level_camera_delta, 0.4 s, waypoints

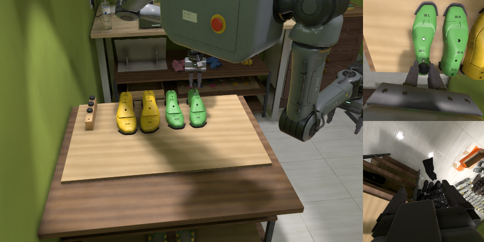R 602 730 1070, 0 100 0, 73 0 -68, 94. L 58 743 1433, 0 100 0, -100 0 2, 26. Base. Camera 892, 0 55 83, 100 1 0

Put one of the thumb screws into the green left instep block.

R500500500 L500505500500500500474 B500500500
